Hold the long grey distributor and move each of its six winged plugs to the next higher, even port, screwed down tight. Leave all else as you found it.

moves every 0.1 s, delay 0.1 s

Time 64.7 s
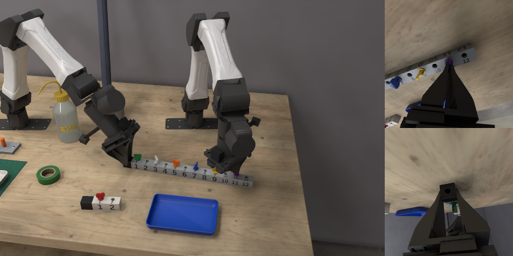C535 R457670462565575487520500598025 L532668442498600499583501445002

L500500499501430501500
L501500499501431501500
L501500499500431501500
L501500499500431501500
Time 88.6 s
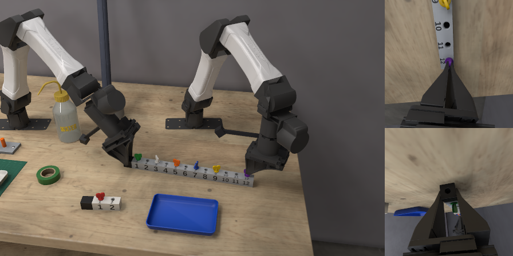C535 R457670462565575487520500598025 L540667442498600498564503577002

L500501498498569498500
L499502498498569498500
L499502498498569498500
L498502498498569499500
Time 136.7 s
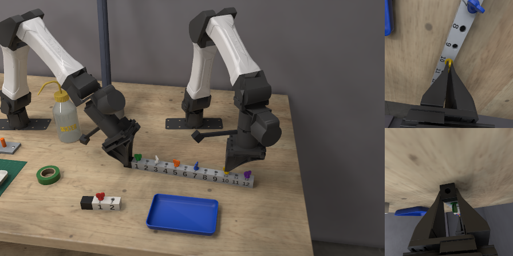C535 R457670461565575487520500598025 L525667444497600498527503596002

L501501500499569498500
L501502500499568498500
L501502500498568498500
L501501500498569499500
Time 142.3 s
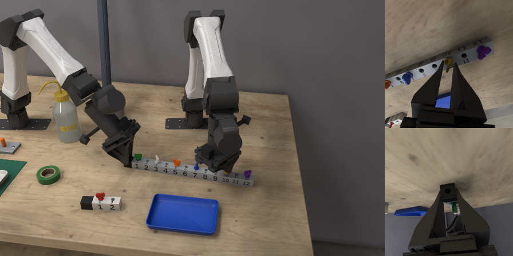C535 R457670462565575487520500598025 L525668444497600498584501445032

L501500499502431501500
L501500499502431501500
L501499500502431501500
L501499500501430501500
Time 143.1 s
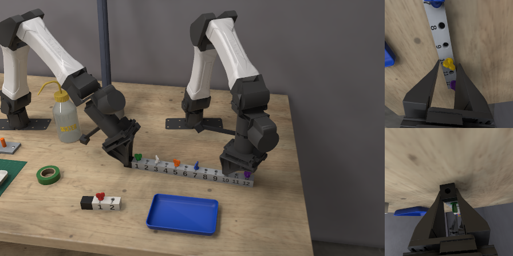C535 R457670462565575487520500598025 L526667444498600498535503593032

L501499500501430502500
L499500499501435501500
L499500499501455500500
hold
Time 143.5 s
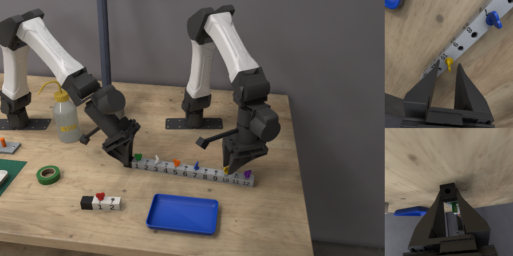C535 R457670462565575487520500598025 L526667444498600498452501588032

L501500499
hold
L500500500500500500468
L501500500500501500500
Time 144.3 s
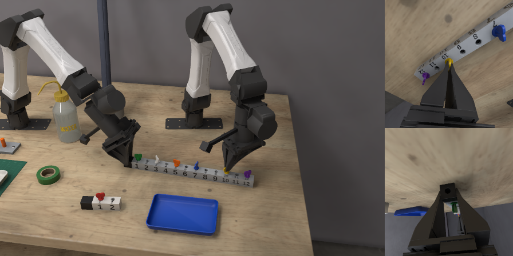C535 R457670462565575487520500598025 L526667444498600498463501593002

L502501499498567498500
L501501499498569498500
L501501499498569498500
L501502500498569498500
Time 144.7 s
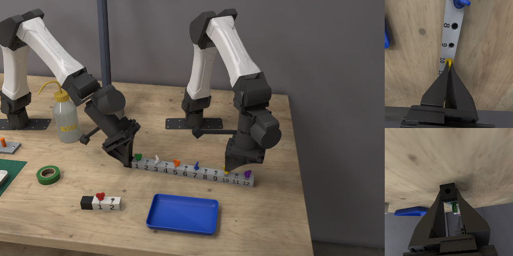C535 R457670462565575487520500598025 L525667444497600498537503593002

L501502499498568498500
L501502500499568498500
L500502500499569499500
L500501499498569499500
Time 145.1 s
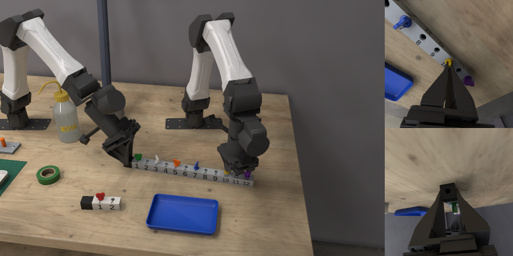C535 R457670462565575487520500598025 L525668445497600498598503520002

L500502500498569499500
L501501501498569498500
L501501501498565499500
L501501501499544499500
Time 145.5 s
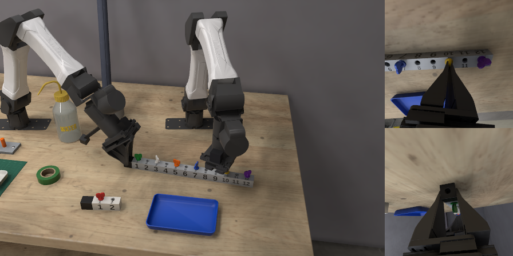C535 R457670462565575487520500598025 L525668445497600498577501436002

hold
hold
L501501501500501500500
hold
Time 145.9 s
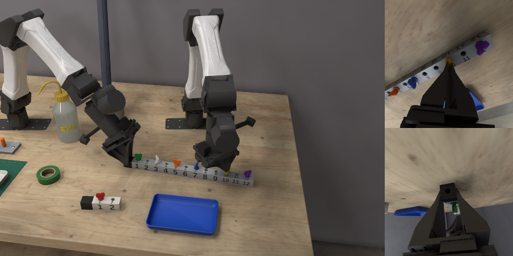C535 R457670462565575487520500598025 L525668445497600498557500418002

hold
L501500500501475500530
L500500499502450500500
L500499498502434501500
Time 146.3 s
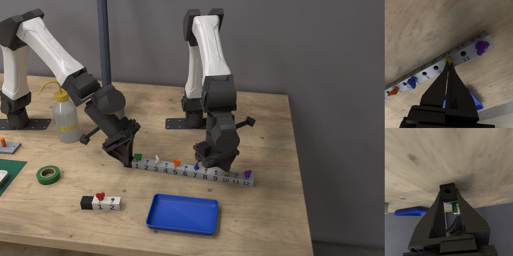C535 R457670462565575487520500598025 L525668445497600498570501429025

L500500499502432501500
L501500499502431501500
L501500499502431501500
L501499499502430501500
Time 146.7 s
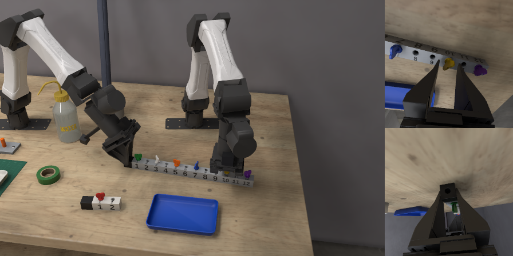C535 R457670462565575487520500598025 L525668445497600498600503509032

L502499500501431501500
L502499500501431501500
L502499501502431501500
L501499501502430501500
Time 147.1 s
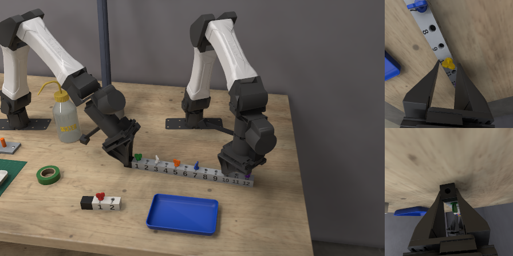C535 R457670462565575487520500598025 L526667444498600498555503583032

L501500501501430501500
L500500500501430501500
L500500500501435501500
L500500500501456501500
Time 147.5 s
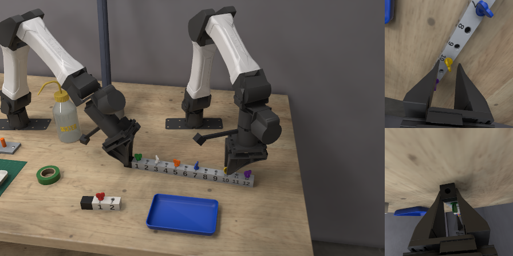C535 R457670462565575487520500598025 L526667445498600498469501595032

L500500500501479500500
hold
L501500500500499500500
L500499500499500500468
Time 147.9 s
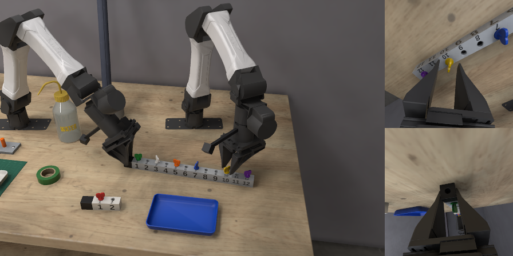C535 R457670462565575487520500598025 L526667445498600498444500583032

L500499500500502500500
L501500500500507500500
L501500500499528499500
L501501500499549499500
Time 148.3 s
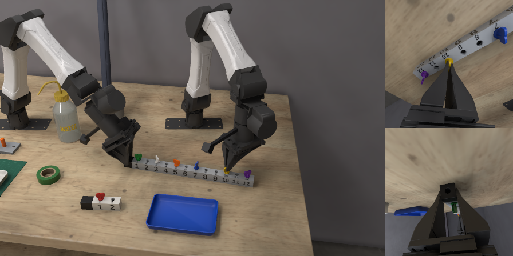C535 R457670462565575487520500598025 L526667445498600498449501586002

L501501500499564499500
L501501500499568499500
L501501500498569498500
L501501499498568498500
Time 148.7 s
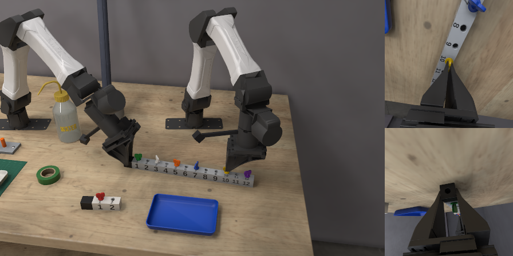C535 R457670462565575487520500598025 L526667445497600498526503596002

L501501499499568498500
L500501499499569498500
L500502500498569498500
L500502500498569499500
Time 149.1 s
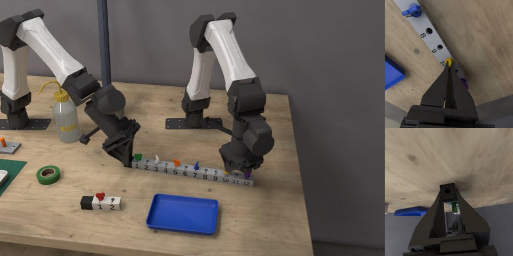C535 R457670462565575487520500598025 L525668444497600498591503541002

L499502500498569499500
L500502500499569498500
L500501501498568498500
L501501501498564499500
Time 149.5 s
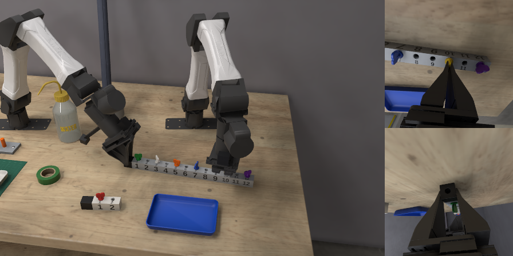C535 R457670462565575487520500598025 L525668445497600498589502455002

L501501501499544499500
L501501501500521499500
hold
hold
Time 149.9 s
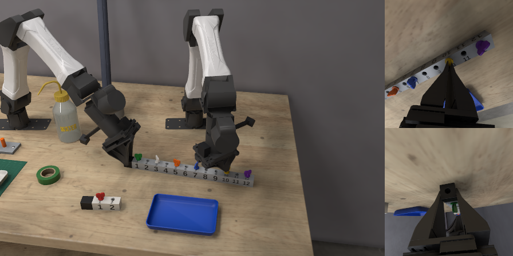C535 R457670462565575487520500598025 L525668445497600498557500418002

L501500499501475500530
L500500498501450500500
L500499498501434501500
L501499499501432501500
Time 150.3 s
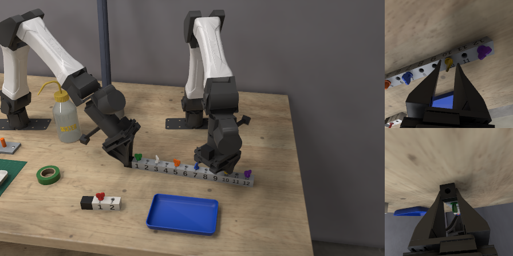C535 R457670462565575487520500598025 L525668445497600498584501446032

L502499499502431501500
L502500499502431501500
L502500500502431501500
L502499501502431501500
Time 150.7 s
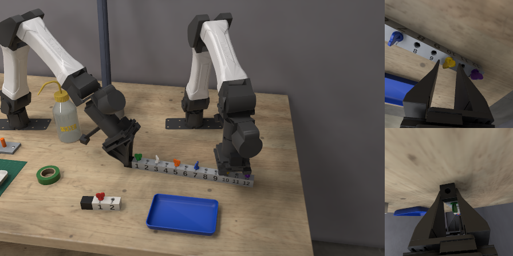C535 R457670462565575487520500598025 L526668444498600498595503531032

L501499501502430502500
L501499501501431501500
L501500501501431501500
L501500501501430501500
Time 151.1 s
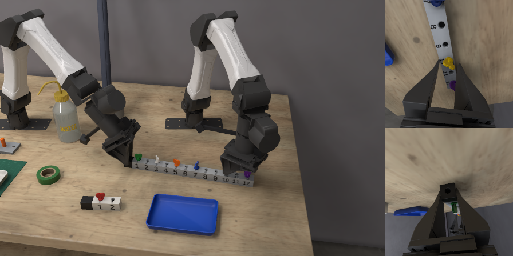C535 R457670462565575487520500598025 L526667445498600498535503594032

L500500500502430502500
L500499500502435502500
L500499499501456501500
L500500499500479500500
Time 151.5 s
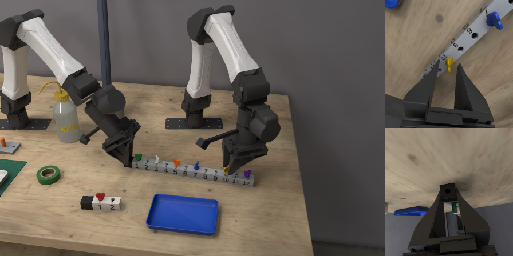C535 R457670462565575487520500598025 L526667445497600498459501591032

hold
L500500500
L500499500500500500468
L500500500500502500500
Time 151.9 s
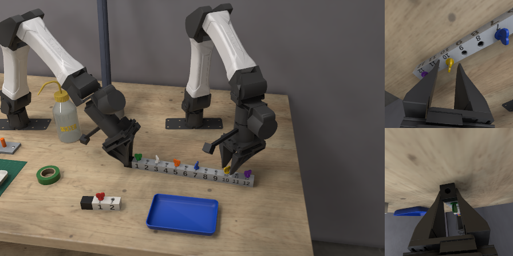C535 R457670462565575487520500598025 L526667445498600498443500582030

L500500500500507500500
L501500500499528499500
L502501500499549499500
L501501500498563498500
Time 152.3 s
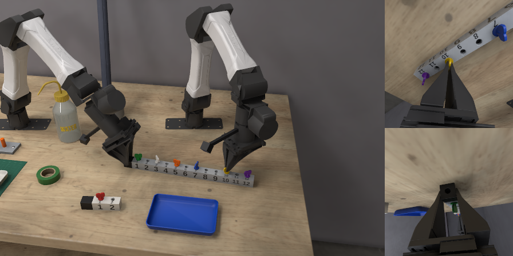C535 R457670462565575487520500598025 L526667445498600498462501593002

L501501499498568498500
L501501499499569498500
L501502499499569498500
L500502499498568498500
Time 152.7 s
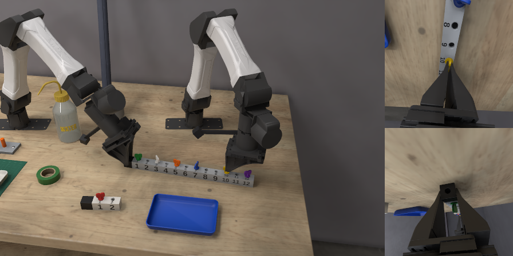C535 R457670462565575487520500598025 L526668445497600498547503588002

L500502499498568498500
L500502500499568498500
L499502500499569499500
L499502500499569499500
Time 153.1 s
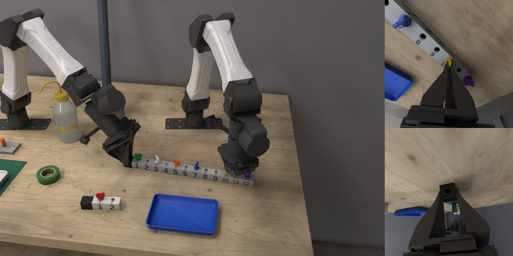C535 R457670462565575487520500598025 L525668445498600498598503520002

L499502500498568499500
L500502501498568499500
L501502501498565499500
L501502501499544499500
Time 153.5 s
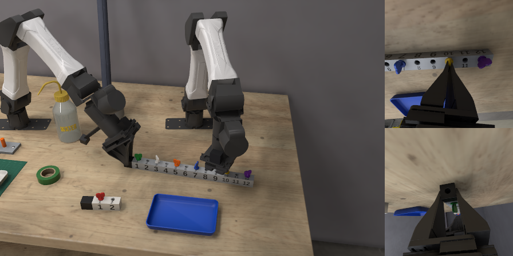C535 R457670462565575487520500598025 L525668445497600498577501437002

L501502501500521500500
hold
L501501500
hold
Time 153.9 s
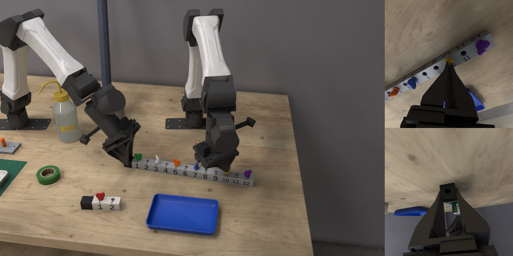C535 R457670462565575487520500598025 L525668445497600498557501418002

L501501500500496499530
L501500499501475500500
L500499499501452500500
L501499498501436501500
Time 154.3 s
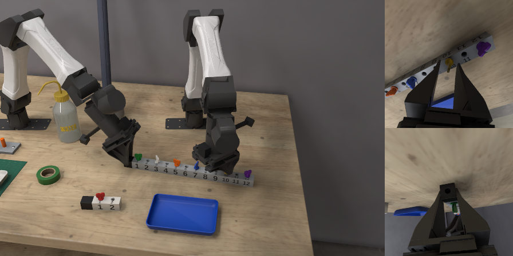C535 R457670462565575487520500598025 L525668445497600499571501430032

L501499499502432501500
L502499499502431501500
L501499499502431501500
L501499500501430501500
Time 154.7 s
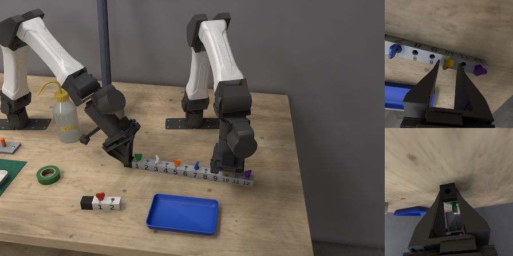C535 R457670462565575487520500598025 L526668445497600498600503509032

L501500500501431501500
L501500500502431501500
L502499500502431501500
L502499501501430501500
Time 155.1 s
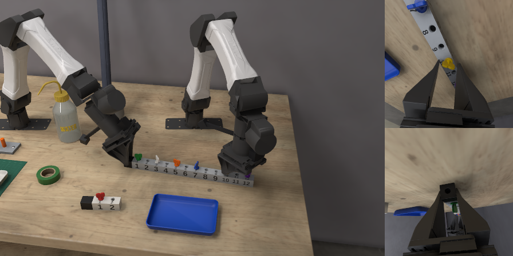C535 R457670462565575487520500598025 L526668445498600498555503584032

L501500501501430501500
L500500501501430501500
L500500501501435501500
L500500501501456501500
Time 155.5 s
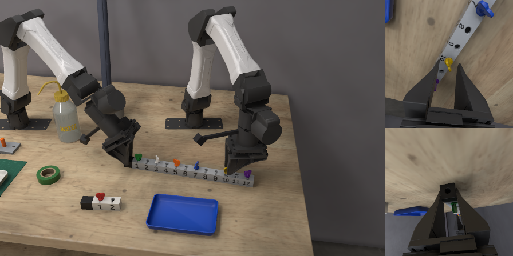C535 R457670462565575487520500598025 L526667445498600498469502595032

L500500500501479501500
L500500499500494500500
L500500500
hold
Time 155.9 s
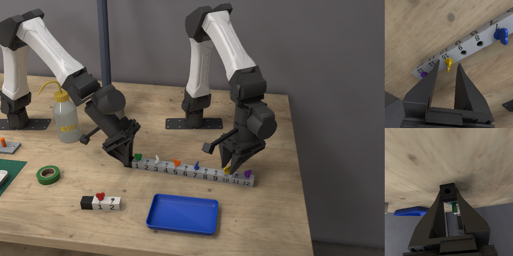C535 R457670462565575487520500598025 L526667445498600498443501582032

L500500500500500500468
L500500500500502500500
L500500500500507500500
L501500500499528499500
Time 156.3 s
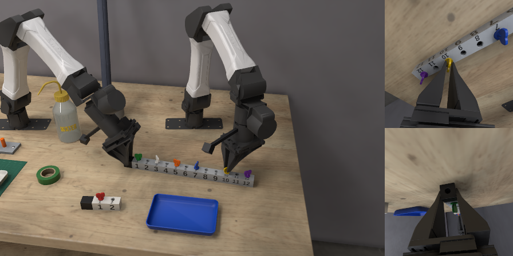C535 R457670462565575487520500598025 L526667445498600498444501583003

L501501500499550499500
L501501500499564499500
L501500500499568499500
L501501500499568498500
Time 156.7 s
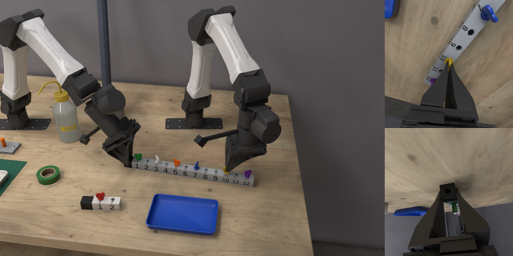C535 R457670462565575487520500598025 L526668445497600498493502600002

L500501500498569498500
L500501499498569498500
L500501499499569498500
L500501499499569498500
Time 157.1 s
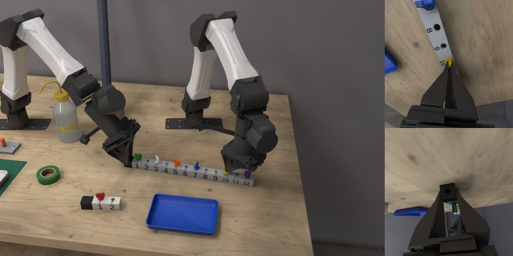C535 R457670462565575487520500598025 L526668445497600498580503560002

L499501499498569499500
L499501500498569499500
L500501501498569499500
L501501501498569499500
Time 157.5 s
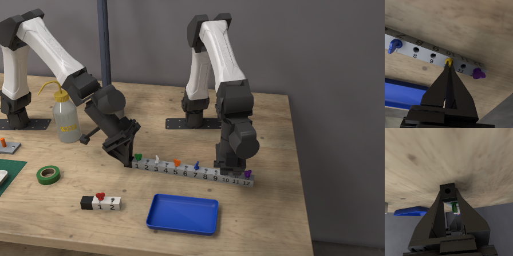C535 R457670462565575487520500598025 L525668445497600498599502487002

L501501502499565499500
L501501502499544499500
L501501501
hold
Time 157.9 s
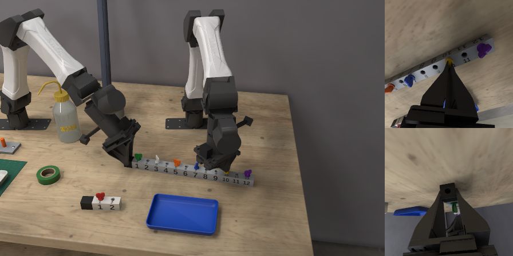C535 R457670462565575487519500598025 L525668445497600498558501419002

L501501500500501499500
hold
L501501500500497500530
L501500499501476500500
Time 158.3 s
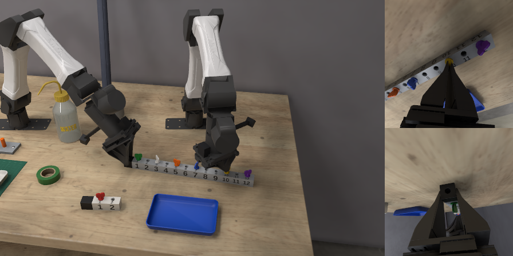C535 R457670462565575487519501598025 L525668445497600498557500418007

L500499498501452500500
L500499497501436501500
L500499498502432501500
L501500499502431501500
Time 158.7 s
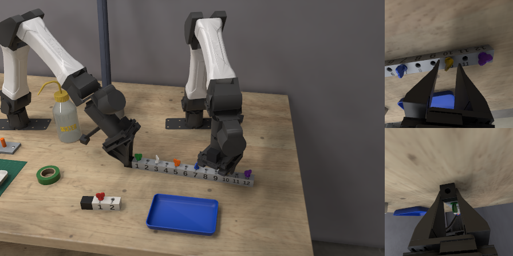C535 R457670462565575487519501598025 L525668445497600498590502456032

L501500499502430501500
L501499500502430501500
L502499500502430501500
L502499500501431501500
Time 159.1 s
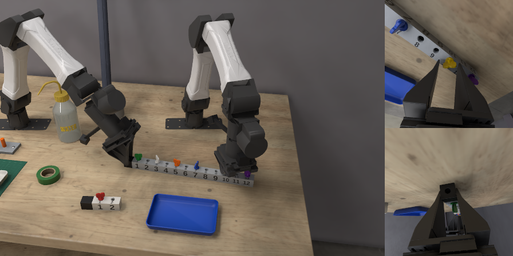C535 R457670462565575487519500598025 L526668444498600498585503552032

L502499501501431501500
L501499501502431501500
L501500501502431501500
L500500501501431501500
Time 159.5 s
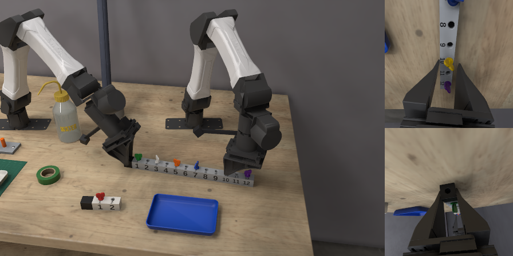C535 R457670462565575487519500598025 L526668445498600498513502599032

L499500501501434501500
L500500500501456501500
L501500500501479500500
hold
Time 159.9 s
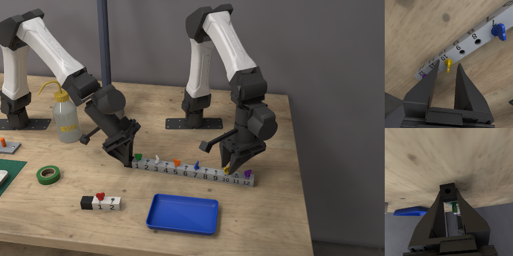C535 R457670462565575487519500598025 L526668445498600498445500584032

hold
L500500501500501500468
L501500501499507500500
L501500501499527499500
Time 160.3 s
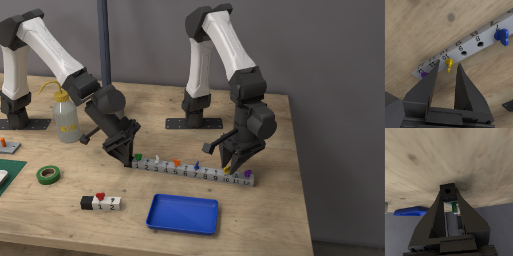C535 R457670462565575487519500598025 L526668445498600498444500583019

L501501500499549499500
L501501500499563499500
L502501500499567498500
L502501500498567498500
